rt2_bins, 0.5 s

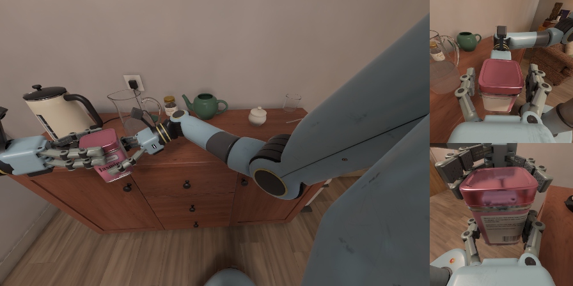R 524 -68 920, 26 94 -21, 96 -26 0, 72. L 520 -79 986, -26 -95 -18, -96 26 5, 96. Camera 128 -63 1221, 50 -56 -66, -75 -67 0

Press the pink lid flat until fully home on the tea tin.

0 128 128 128 128 128 128 102 128 127 141 128 128 128 20
